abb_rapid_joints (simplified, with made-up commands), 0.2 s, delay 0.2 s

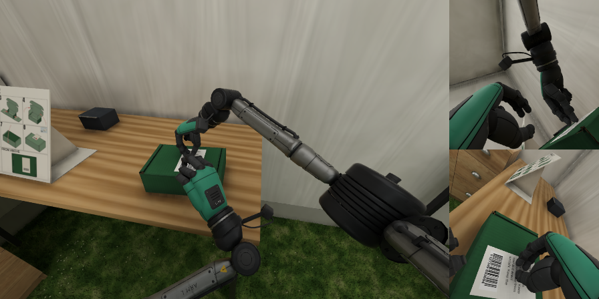R joints 87 3 -57 58 75 -67 -27, 640 112 874, 4 8 -100, 34 94 9, 4, tips 15 37 124, 23 56 125, 6 57 125, -10 40 66, -21 39 59. L joints 39 12 -63 107 -88 -99 63, 519 86 913, 72 64 -26, -25 -10 -96, 19, tips 15 -30 124, 24 -64 125, 6 -64 125, -10 -40 66, -21 -39 59. Torso joints 150. Base. Head 0 21. Camera 204 -1 1203, 81 0 -59, 0 -100 0
T_ROB_R: MoveAbsJ [87.4,3.3,-57.1,57.6,75.2,-67.2,-26.7], v10, fine, tool0;
T_ROB_R: g_MoveTo 4.1;
T_ROB_R: Set_thumb [15.0,37.3,124.4];
T_ROB_R: Set_index [23.3,56.4,125.3];
T_ROB_R: Set_middle [6.2,56.5,125.2];
T_ROB_R: Set_ring [-9.7,40.0,65.7];
T_ROB_R: Set_little [-21.2,39.1,59.5];
T_ROB_L: MoveAbsJ [38.7,12.1,-63.0,107.5,-87.9,-99.1,62.7], v10, fine, tool0;
T_ROB_L: g_MoveTo 19.1;
T_ROB_L: Set_thumb [15.3,-29.9,124.3];
T_ROB_L: Set_index [23.9,-63.9,125.2];
T_ROB_L: Set_middle [6.5,-64.1,125.1];
T_ROB_L: Set_ring [-9.8,-40.2,65.7];
T_ROB_L: Set_little [-21.1,-39.3,59.4];
Set_torso [150.3];
Set_base [0.0,0.0,0.0];
Set_head [-0.1,21.5];

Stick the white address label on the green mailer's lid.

T_ROB_R: MoveAbsJ [85.5,5.9,-57.6,65.5,73.6,-67.7,-21.7], v200, fine, tool0;
T_ROB_R: g_MoveTo 5.7;
T_ROB_R: Set_thumb [15.4,35.7,124.4];
T_ROB_R: Set_index [23.3,56.6,125.4];
T_ROB_R: Set_ring [-9.7,40.0,65.6];
T_ROB_R: Set_little [-20.4,39.2,59.3];
T_ROB_L: MoveAbsJ [38.8,12.2,-63.0,107.5,-87.8,-99.0,62.8], v10, fine, tool0;
T_ROB_L: g_MoveTo 19.2;
T_ROB_L: Set_thumb [15.6,-29.5,124.3];
T_ROB_L: Set_index [23.8,-64.1,125.3];
T_ROB_L: Set_ring [-9.9,-40.3,65.3];
T_ROB_L: Set_little [-20.9,-39.3,59.5];
Set_base [-0.1,0.1,0.0];
Set_head [0.1,21.6];
